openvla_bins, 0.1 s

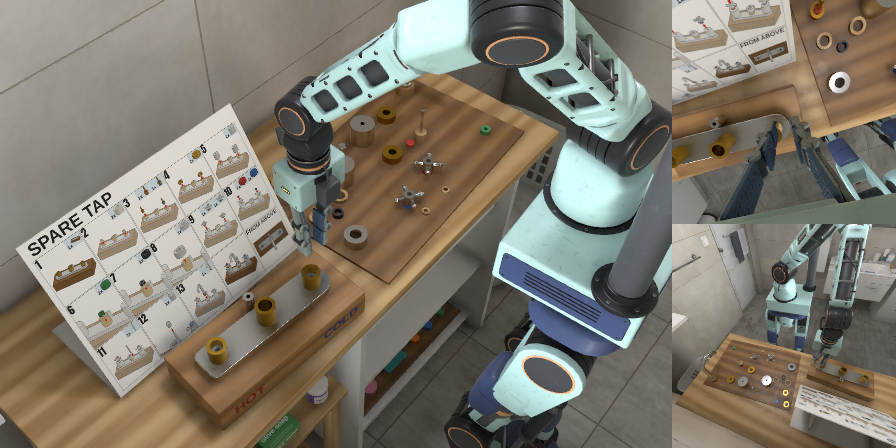R -39 23 1255, 0 65 76, 71 -54 45, 23. Base. Camera 1126, -1 -65 -76

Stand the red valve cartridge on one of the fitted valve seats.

129 115 140 128 128 128 41 128 128 128
